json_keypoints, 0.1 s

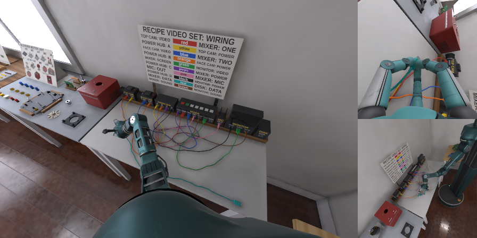R 685 180 88, 76 42 -50, 64 -64 42, 8, tips 0 -16 152, 3 2 147, -14 8 152. Base. Head -18 50. Camera 104 -23 734, 61 -20 -76, -30 -95 0
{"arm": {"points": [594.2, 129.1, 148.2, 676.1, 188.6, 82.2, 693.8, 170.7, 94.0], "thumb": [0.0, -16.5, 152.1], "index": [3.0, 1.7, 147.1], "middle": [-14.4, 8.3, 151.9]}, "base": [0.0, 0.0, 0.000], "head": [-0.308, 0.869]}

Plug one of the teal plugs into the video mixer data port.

{"arm": {"points": [594.7, 86.9, 149.5, 686.3, 132.1, 85.8, 697.2, 117.8, 94.4], "thumb": [0.0, -9.2, 148.9], "index": [3.2, 1.9, 147.3], "middle": [-6.0, 3.1, 147.6]}}
